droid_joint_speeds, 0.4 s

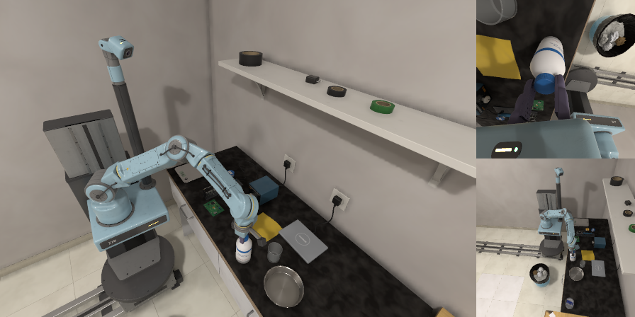R joints -63 58 -50 72 22 81 144, 551 393 148, 0 2 -100, 40 -91 -2, 31. Torso joints 449. Camera 966 72 919, -67 46 -59, 55 83 2

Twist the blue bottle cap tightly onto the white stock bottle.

[0.00, -0.05, -0.02, -0.03, -0.08, 0.09, 0.00, 0.34, 0.000]
